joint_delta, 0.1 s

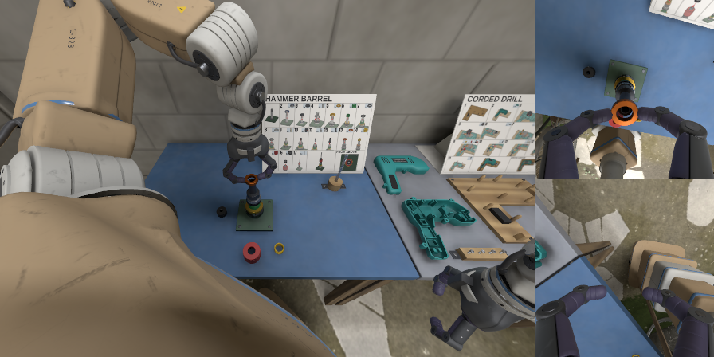R joints 112 18 -114 114 -66 11 -3, 342 -158 100, 0 0 -100, -99 -12 0, 46, tips 0 -32 130, 0 31 131. L joints 138 48 -123 137 -70 23 -38, 282 303 181, 0 0 -100, 84 -54 0, 31, tips 0 24 130, 0 -23 130. Torso joints 524. Base. Head 43 48. Camera 78 55 542, 49 46 -74, 68 -74 0

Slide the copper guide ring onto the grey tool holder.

R500500500500500500500499t500500500i500500500 L494497500504502489506485t500494497i500507498 E499500
